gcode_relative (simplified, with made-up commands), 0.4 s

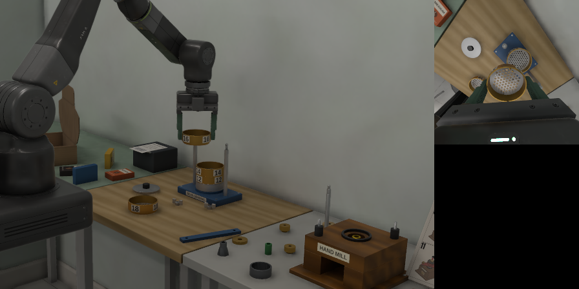R 590 3 187, 0 0 -100, 79 -62 0, 79. Base. Camera -674 -1419 658, 66 70 -25, 73 -68 3

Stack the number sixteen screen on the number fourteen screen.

G91 G1 X43.8 Y-5.4 Z-52.5 A0.0 B0.0 C0.0 S69.5
